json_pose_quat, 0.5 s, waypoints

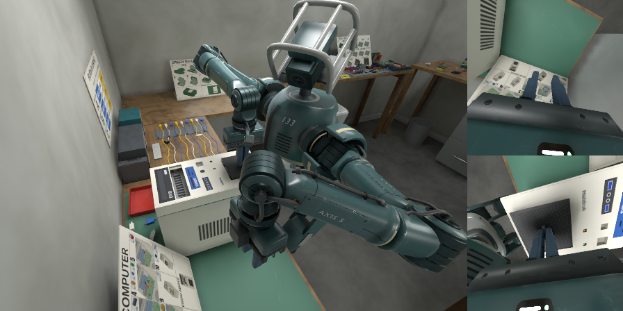R 291 85 306, 0 0 -100, 100 -3 0, 5. L 400 390 326, 0 0 -100, -14 99 0, 27. Base. Camera 534 601 759, -30 -74 -60, -93 37 2
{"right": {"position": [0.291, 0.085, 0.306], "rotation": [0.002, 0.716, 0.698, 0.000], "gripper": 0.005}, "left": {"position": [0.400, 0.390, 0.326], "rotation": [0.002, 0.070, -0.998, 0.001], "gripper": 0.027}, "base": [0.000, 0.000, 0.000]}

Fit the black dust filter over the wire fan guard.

{"right": {"position": [0.291, 0.077, 0.281], "rotation": [0.008, 0.713, 0.701, -0.007], "gripper": 0.000}, "base": [0.000, 0.000, 0.001]}
